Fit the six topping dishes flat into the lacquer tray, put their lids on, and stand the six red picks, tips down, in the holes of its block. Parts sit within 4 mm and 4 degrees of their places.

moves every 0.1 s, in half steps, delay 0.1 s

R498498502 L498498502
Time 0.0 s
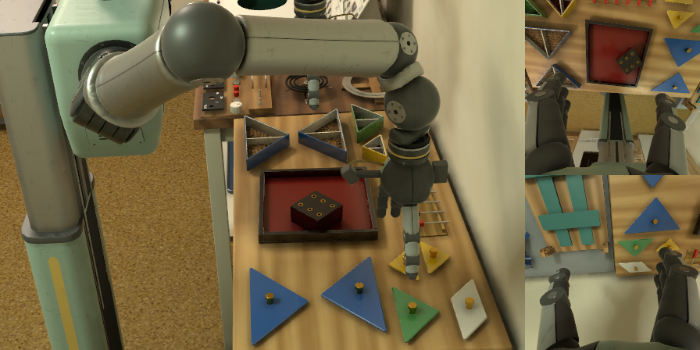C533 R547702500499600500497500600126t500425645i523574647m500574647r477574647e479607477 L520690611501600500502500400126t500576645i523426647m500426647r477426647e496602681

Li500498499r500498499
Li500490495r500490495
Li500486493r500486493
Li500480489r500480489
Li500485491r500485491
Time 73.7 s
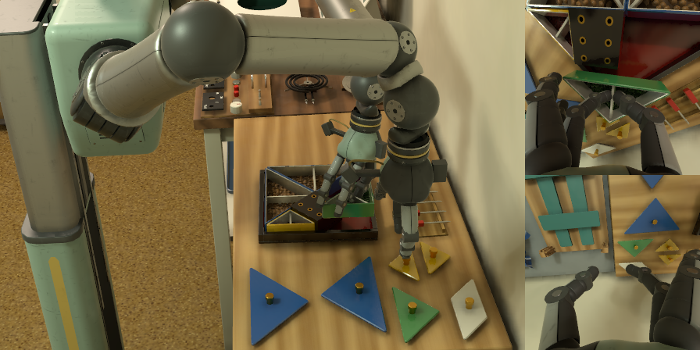C533 R547702500499600500497500600040t500470645i523600631m500528646r477600631e479607477 L540743589489599489571516569000t500509644i523421645m500493646r477423645e520644661

L498498504
L498498506
L496498506
hold
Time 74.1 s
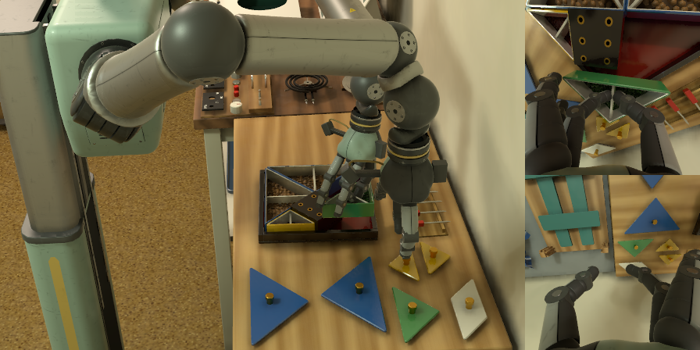C533 R547702500499600500497500600040t500470645i523600631m500528646r477600631e479607477 L540743590489599489571516569000t500509644i523421645m500493646r477423645e520644661

hold
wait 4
Li500491495m500522488r500491495
hold
Li500491495r500491495
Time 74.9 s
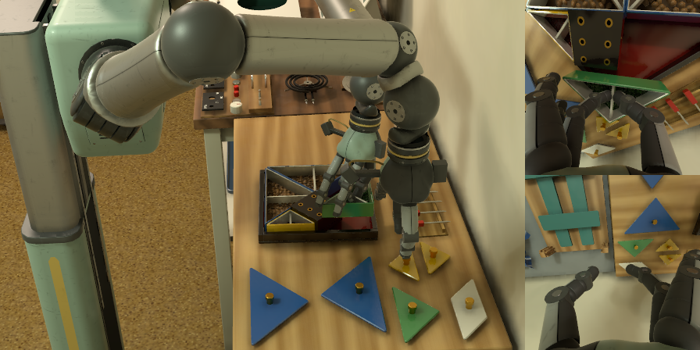C533 R547702500499600500497500600040t500470645i523600631m500528646r477600631e479607477 L540743590489599489571516569000t500509644i523415642m500493646r477417642e520644661

Li500491495r500491495
Li500492494r500491495
Li500492494r500492494
Li500497497r500492494
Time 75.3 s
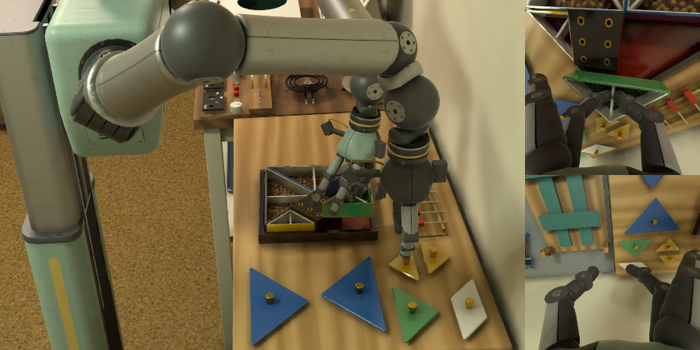C533 R547702500499600500497500600040t500470645i523600631m500528646r477600631e479607477 L540743589489599489571516569000t500509644i523407637m500493646r477407636e520644661

Lr500492494
hold
hold
L498498504
hold
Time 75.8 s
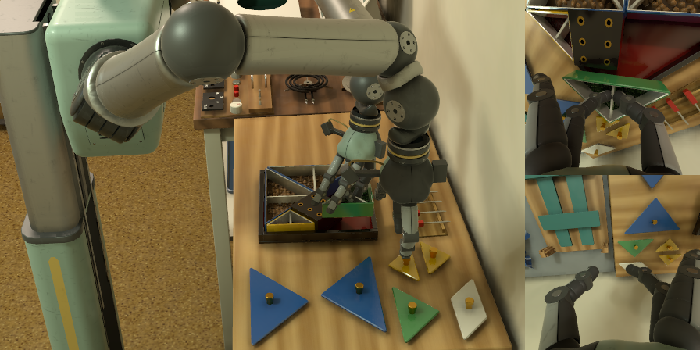C533 R547702500499600500497500600040t500470645i523600631m500528646r477600631e479607477 L540743590489599489571516569000t500509644i523408638m500493646r477399630e520644661

L496502506
L496506506498502498500
L496512504
L498518504
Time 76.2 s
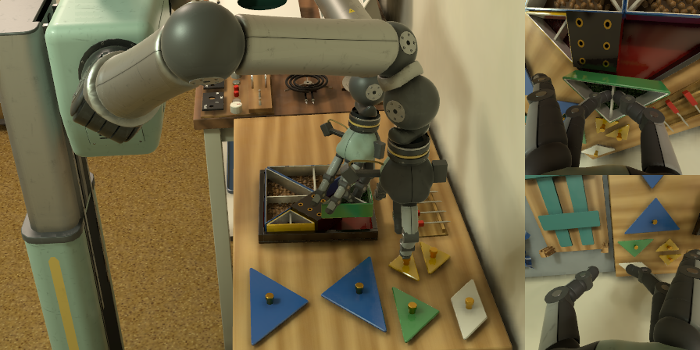C533 R547702500499600500497500600040t500470645i523600631m500528646r477600631e479607477 L540744590489599488572516568000t500509644i523408638m500493646r477399630e520645662

L498520502
L498522500
L498522502
L498522502
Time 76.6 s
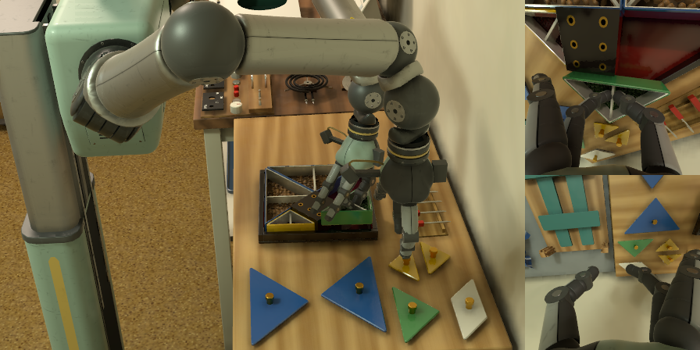C533 R547702500499600500497500600040t500470645i523600631m500528646r477600631e479607477 L540749590489599488572516568000t500509644i523408638m500493646r477399630e520649662

L498520502
L498518502
L498510502
L498504502
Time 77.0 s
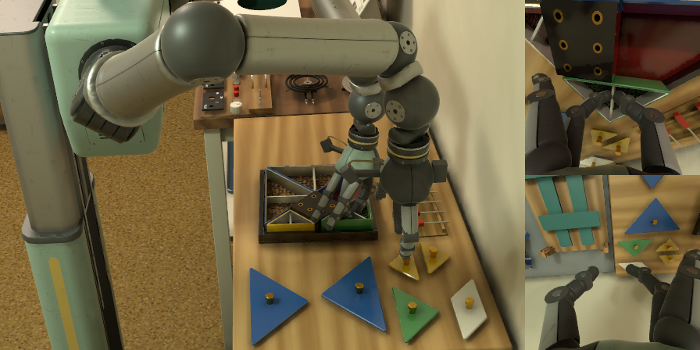C533 R547702500499600500497500600040t500470645i523600631m500528646r477600631e479607477 L540754590489599488572516568000t500509644i523408638m500493646r477399630e520652661

hold
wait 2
L498500502t500493497i500498499m500512495r500499499
Lt500500499i500499500m500501500r500501500
L498500502t500501500m500499500r500500501
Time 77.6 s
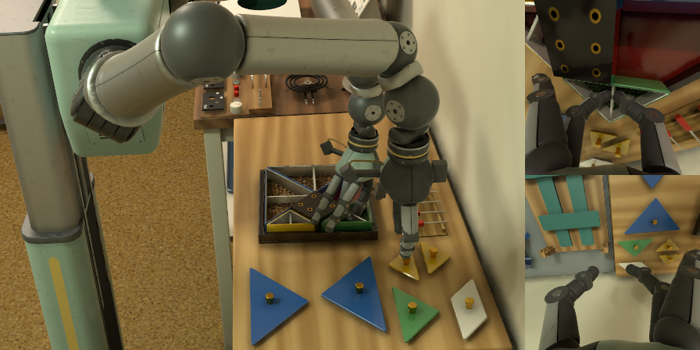C533 R547702500499600500497500600040t500470645i523600631m500528646r477600631e479607477 L540755590490599488572516568000t500509644i523407637m500493646r477399630e520652661

hold
L498498502t500501500m500500499
L498492502m500499500
L498472502t500505500m500495500
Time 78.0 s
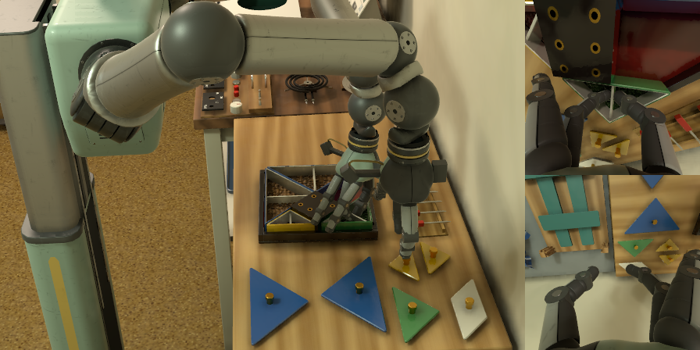C533 R547702500499600500497500600040t500470645i523600631m500528646r477600631e479607477 L540755590490599488572516568003t500511645i523409638m500491647r477400631e520652661

L498452504500498500500t500509500i500494495m500490500r500499499
L501442510500496500500t500512500i500491493m500488500r500498499
L507448520502494500500i500492494
L525466545502484500500i500493494
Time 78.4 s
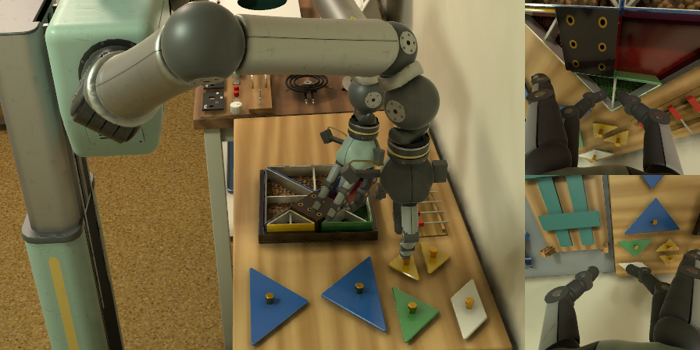C533 R547702500499600500497500600040t500470645i523600631m500528646r477600631e479607477 L540745591490599488570515569021t500520645i523404635m500481647r477398629e520645664

L540488570502474500500i500496496e492488544
L553496591502468500500i500496497m500499500
L560498602504464498500
L560500606504462498500
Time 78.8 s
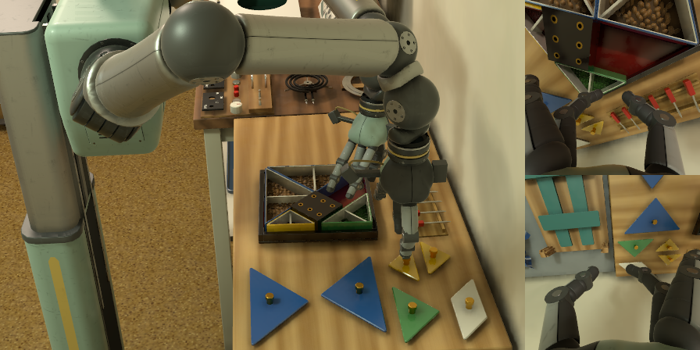C533 R547702500499600500497500600040t500470645i523600631m500528646r477600631e479607477 L550742608492599488555514583028t500524645i523399630m500478647r477398629e517644676

L560498604504462498500
L562498608504460500500
L562498606502462500500
L560500606502462498500e491504526
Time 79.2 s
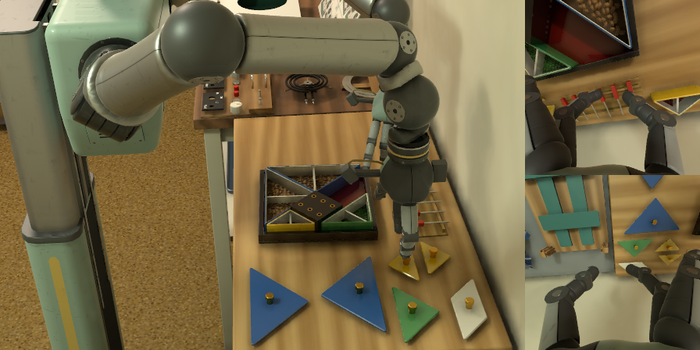C533 R547702500499600500497500600040t500470645i523600631m500528646r477600631e479607476 L564742631496599489528511595029t500524645i523398629m500478647r477398629e514645686

L559500599502464498500e493500518
L551502587502468498500
L535506560500478498500
L518520535500488498500
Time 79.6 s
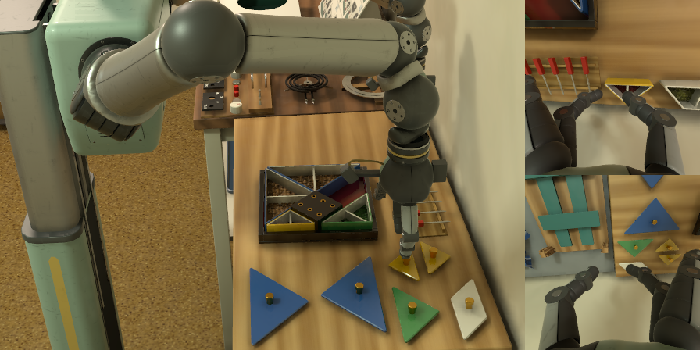C533 R547702500499600500497500600040t500470645i523600631m500528646r477600631e479607476 L577743651499599489503511599029t500524645i523398629m500478647r477398629e513647689

L507532514500494498500
L500532504
L498518500
L498508500
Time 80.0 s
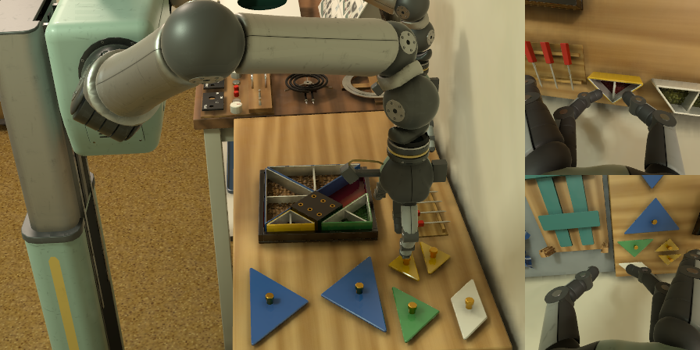C533 R547702500499600500497500600040t500470645i523600631m500528646r477600631e479606476 L579749655500599489499511599029t500524645i523398629m500478647r477398629e513650689

hold
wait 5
L496498500
hold
hold
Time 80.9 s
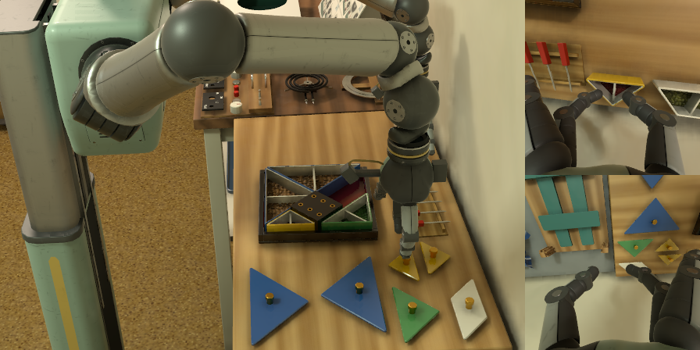C533 R547702500499600500497500600040t500470645i523600631m500528646r477600631e479606476 L578749654501599489499511599029t500524645i523398629m500478647r477398629e513651689

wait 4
L496500502t500497500m500504500
L496504502t500496500m500505500
L496514502502500500500t500496500m500505500
L496520500t500496500m500505500
L496522500t500496500m500505500
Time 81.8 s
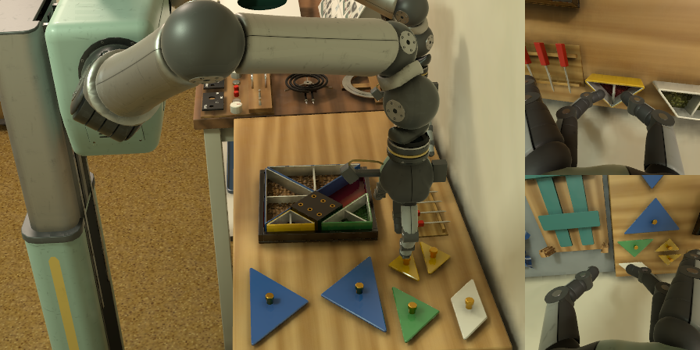C533 R547701500499600500497500600040t500470645i523600631m500528646r477600631e479606476 L578752655500600490499510600021t500520645i523398629m500482647r477398629e513652688

L496520500t500496500m500505500
L496514502t500496500m500505500
L498506502t500496500m500505500
L498502502t500496501m500505500
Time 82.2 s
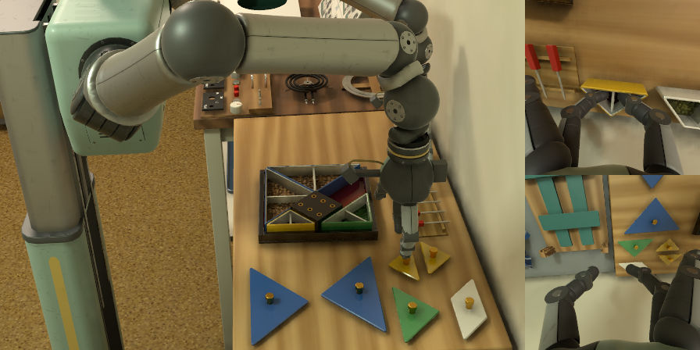C533 R547702500499600500497500600040t500470645i523600631m500528646r477600631e479606476 L578756655500600490499510600010t500516644i523398629m500488647r477398629e514654688

Lt500496501m500506500
Lt500496500m500506500
Lt500494500
Lt500498499m500502499
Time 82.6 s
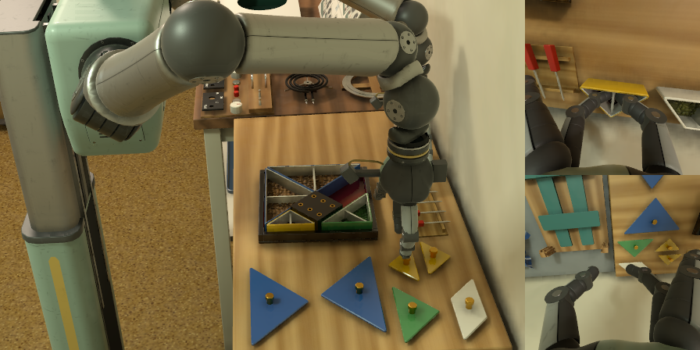C533 R547702500499600500497500600040t500470645i523600631m500528646r477600631e479606476 L578756655500600490499510600001t500512645i523398629m500493648r477398629e514654688

Lt500494497i500502502m500510495r500501501
Lt500489495i500506505m500519490r500504503
Lt500485493m500523487r500507506
Li500506505r500506505
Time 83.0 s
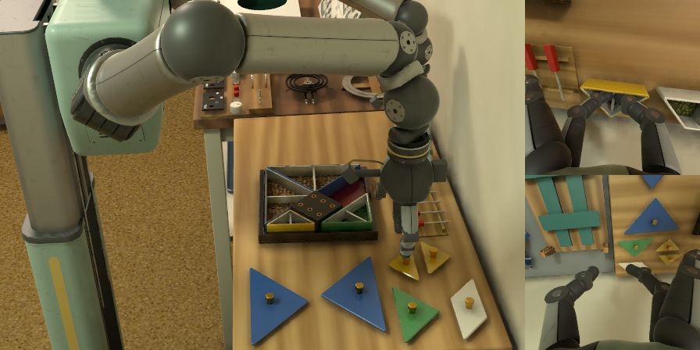C533 R547702500499600500497500600040t500470645i523600631m500528646r477600631e479606476 L578756655500600490499510600000t500511645i523402633m500495647r477401633e514654688

Lt500485493i500506505r500506505
L498494500i500506505r500506505
L498484500i500507505r500506504
L498462500
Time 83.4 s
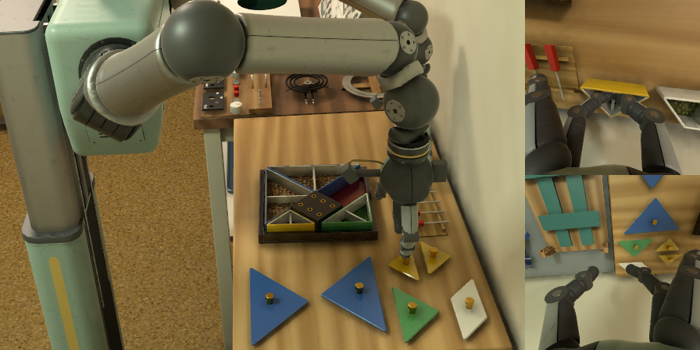C533 R547702500499600500497500600040t500470645i523600631m500528646r477600631e479606476 L578755654500600490499510600000t500510645i523409638m500495647r477409638e514654688

L496440500500502500500r500504502
L490428497500510500500i500502501r500505503
L484428493500520500500i500502501r500506503
L475450487500538502500e498460494
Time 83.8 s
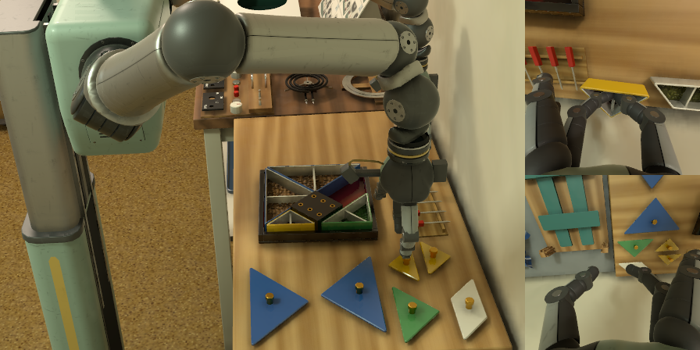C533 R547701500499600500497500600040t500470645i523600631m500528646r477600631e479606476 L577741654500600490507510599000t500510645i523412641m500495647r477415642e512646690

L467472478500556502500i500503502r500504502
L461488474500566500500i500504502r500504502
L459498474500570500500
L462498472500572500500
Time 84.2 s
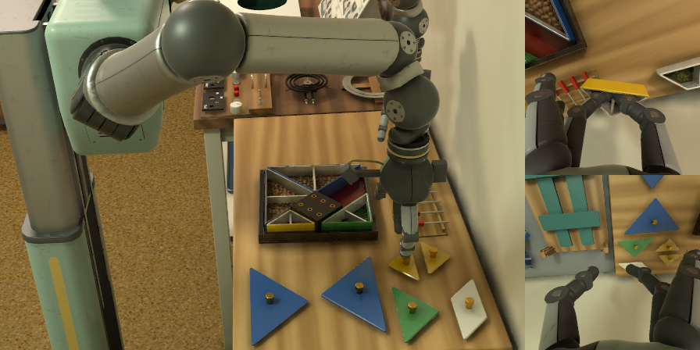C533 R547702500499600500497500600040t500470645i523600631m500528646r477600631e479606476 L569738648495600492551510585000t500510645i523417643m500495647r477419644e512640689

L462498472500570500500i500502501r500503501
L462498470498570500500e505476474
L462498468500572502500i500503501e506478472
L464496468500570500500e508482470
